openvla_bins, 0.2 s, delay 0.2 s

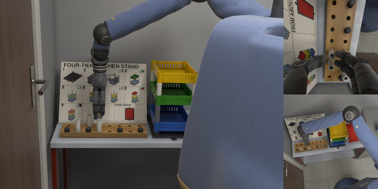R -193 69 1490, -5 96 26, 10 26 -96, 23, tips 0 -23 177, 15 22 178, -15 22 178. Camera 641, 5 -95 -31

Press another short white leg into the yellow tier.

128 133 130 127 128 128 17 128 130 128 128 126 128 128 126 128
